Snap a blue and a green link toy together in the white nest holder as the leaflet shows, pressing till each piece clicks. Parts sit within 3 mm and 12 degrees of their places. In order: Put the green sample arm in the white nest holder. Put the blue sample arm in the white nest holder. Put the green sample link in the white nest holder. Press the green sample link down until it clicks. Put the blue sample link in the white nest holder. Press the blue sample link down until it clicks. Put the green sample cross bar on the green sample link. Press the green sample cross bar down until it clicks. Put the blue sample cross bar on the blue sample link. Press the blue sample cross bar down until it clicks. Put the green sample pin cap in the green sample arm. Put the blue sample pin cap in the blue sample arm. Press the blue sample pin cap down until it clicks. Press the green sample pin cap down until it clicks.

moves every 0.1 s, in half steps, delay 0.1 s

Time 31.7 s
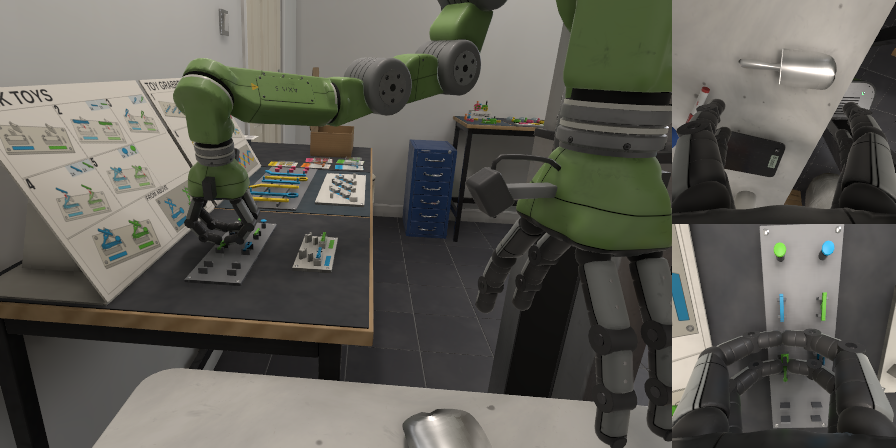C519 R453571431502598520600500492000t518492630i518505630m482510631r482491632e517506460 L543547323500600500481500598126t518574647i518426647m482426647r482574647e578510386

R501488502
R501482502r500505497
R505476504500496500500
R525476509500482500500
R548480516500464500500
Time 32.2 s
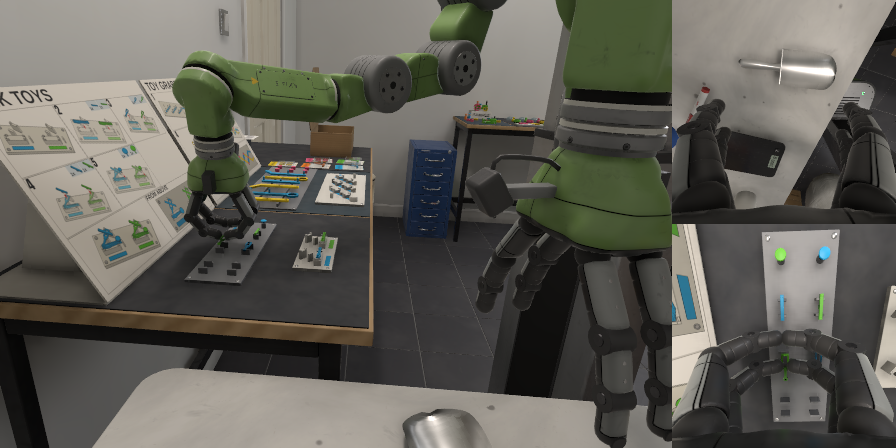C519 R454568431501598521600500493000t518492630i518505630m482511632r482491632e517505460 L543547323500600500481500598126t518574647i518426647m482426647r482574647e578510386

R573486522500444500500
R588490525500430500500m500495497
R596496526502426499500
R595502525502426499500
R583506522502434499500
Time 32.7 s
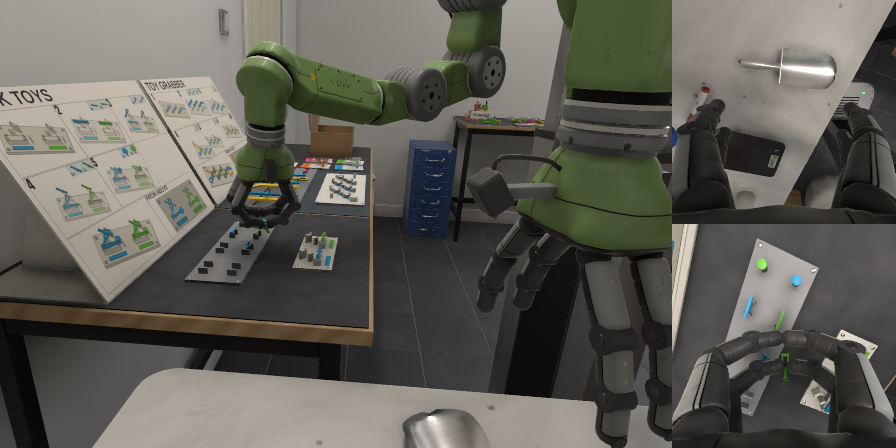C519 R471565435491598518591501541000t518492630i518505630m482511632r482491632e538510471 L543547323500600500480500598126t518574647i518426647m482426647r482574647e578510386

R569510517502446499500
R550510512502462499500
R533510507500474497500
R518510504
R507510502
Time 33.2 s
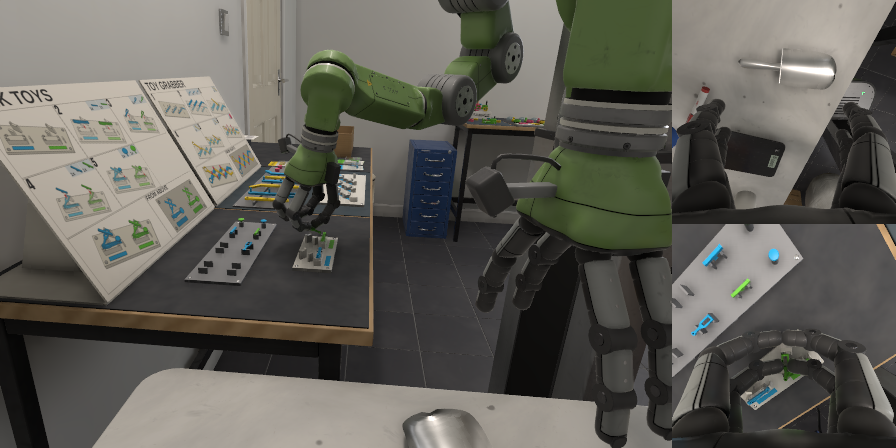C519 R487567439484598513566501575000t518492630i518505630m482511632r482491632e554512482 L543547323500600500480500598126t518574647i518426647m482426647r482574647e578510386

R501506502500500500500
hold
hold
hold
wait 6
R500502500500498497500
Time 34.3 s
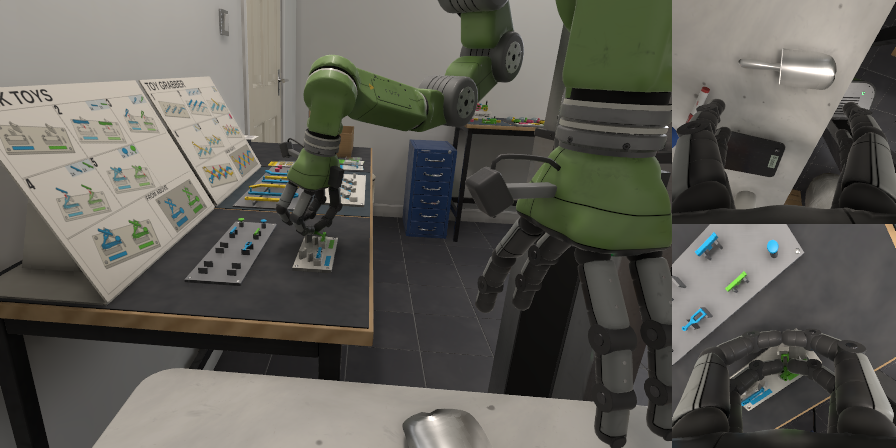C519 R487568439484598513565500576000t518492630i518505630m482511632r482491632e554513482 L543547323500600500481500598126t518574647i518426647m482426647r482574647e578510386

R499506498
R500506500
R501506502
hold
R503502500
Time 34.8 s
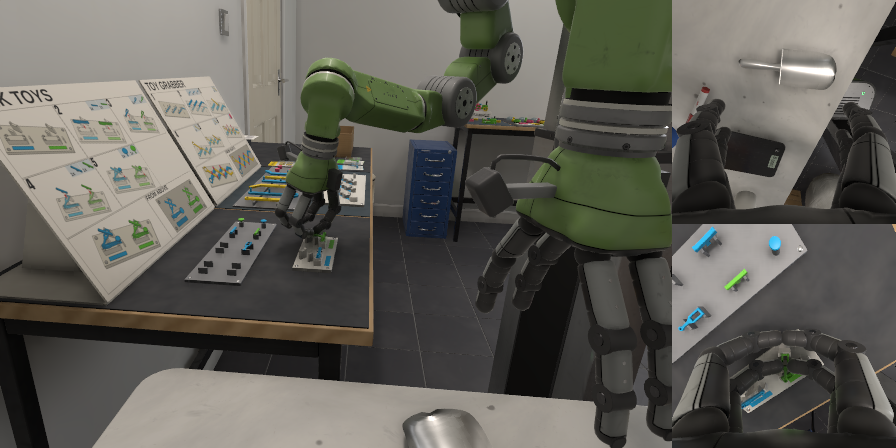C519 R487569438486598513564499577000t518492630i518505630m482511631r482491632e553513482 L543547323500600500481500598126t518574647i518426647m482426647r482574647e578510386

R504500499
R504500499
R503500500
R501500502
hold
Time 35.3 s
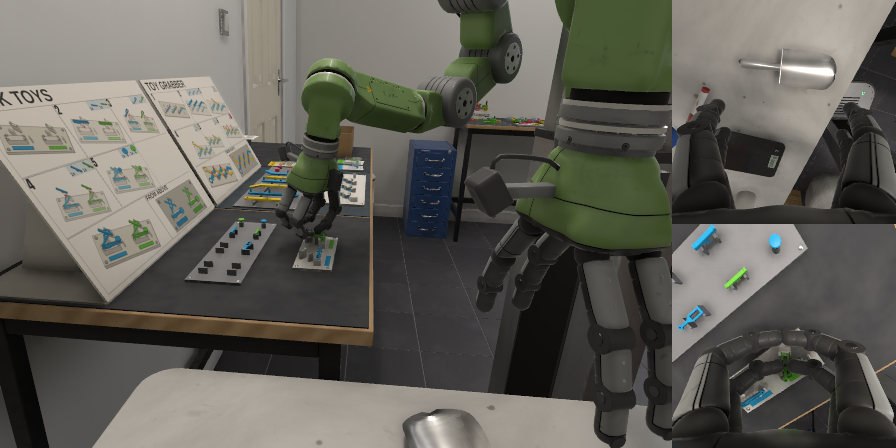C519 R487569438486598513564499577000t518492630i518505630m482511631r482491632e553513482 L543547323500600500481500598126t518574647i518426647m482426647r482574647e578510386

hold
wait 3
Rt500500499i500499499m500496498r500504498
Rt500497500i500504500m500500498r500499498
Rt500493501i500509500m500504499r500494499
Rt500492501i500511500m500506499r500492499
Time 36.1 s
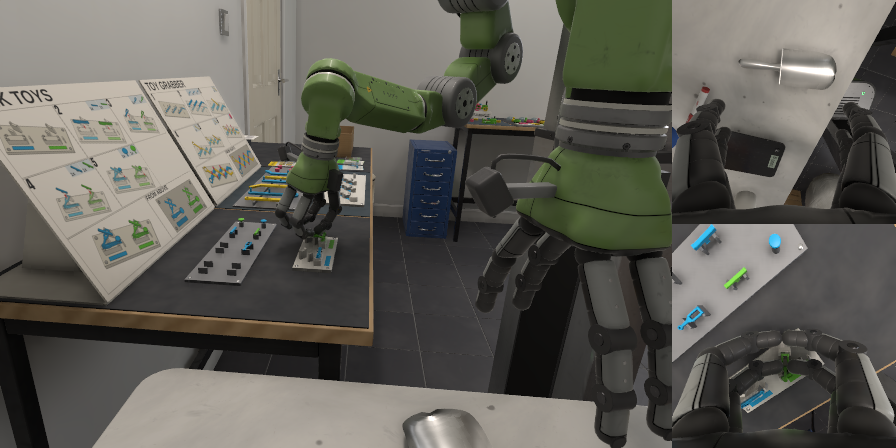C519 R487570438486598513564499577001t518490630i518507630m482511631r482491631e553513481 L543547323500600500480500598126t518574647i518426647m482426647r482574647e578510386

hold
Rt500498500i500504501
hold
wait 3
R501492502
R503488500
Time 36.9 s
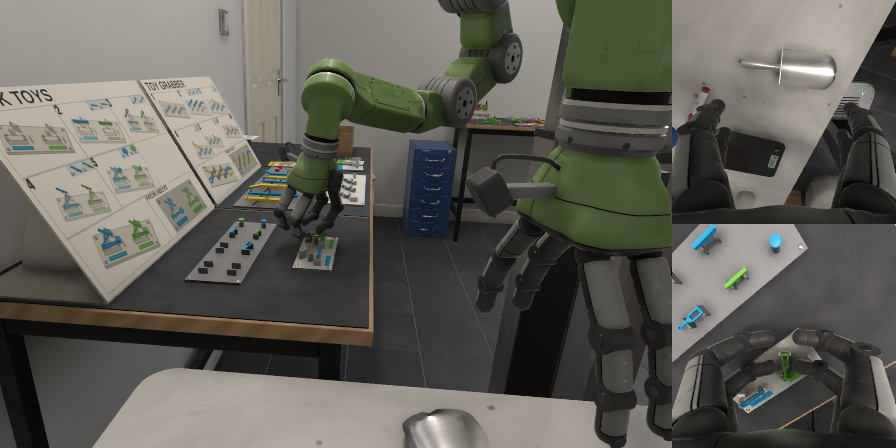C519 R487570438486598513564499577017t518484631i518516631m482517630r482483630e553513481 L543547323500600500480500598126t518574647i518426647m482426647r482574647e578510386

R504488489
R507494479500500503500
R507498479
R506502485
R502504493
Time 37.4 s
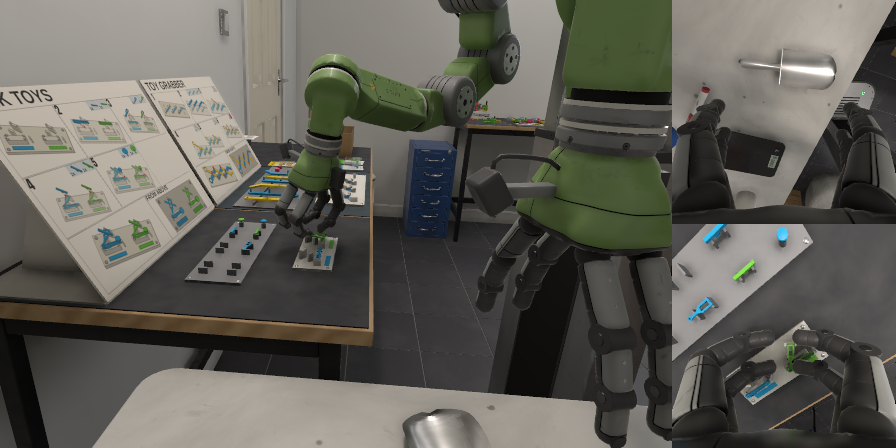C519 R488568435484598513564500577017t518484631i518516631m482517630r482483630e553513480 L543547323500600500480500598126t518574647i518426647m482426647r482574647e578510386

R502508499
R501512502
R502516503
R504518505
R502522506m500501503
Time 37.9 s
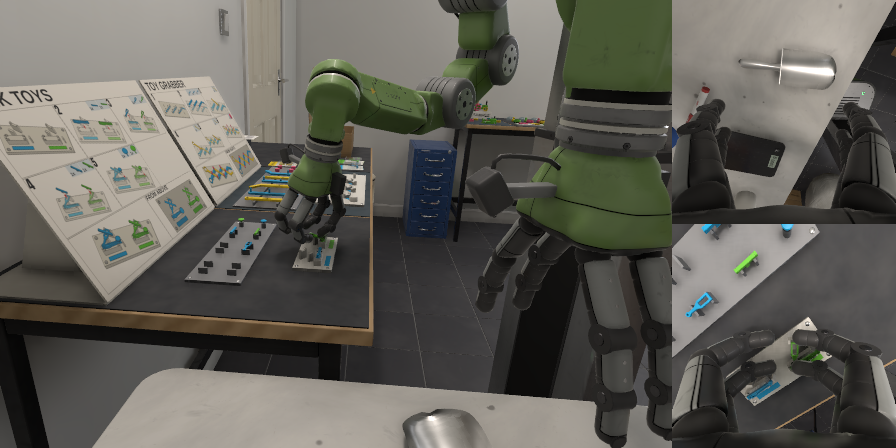C519 R488570434484598513564500577017t518484631i518516631m482515628r482483630e552514480 L543547323500600500481500598126t518574647i518426647m482426647r482574647e578510386

R501520504m500503505
Rm500504507
Rm500505508
Rm500505509
Rm500506510
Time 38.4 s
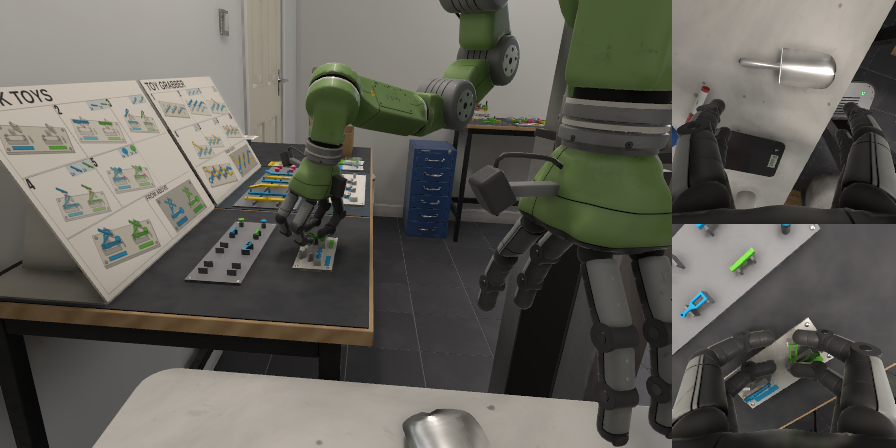C519 R488571434485598512564500577017t518484631i518516631m482514625r482483630e552514480 L543547323500600500481500598126t518574647i518426647m482426647r482574647e578510386

Rm500507511
hold
Rm500508511
Rm500509511
R501514504
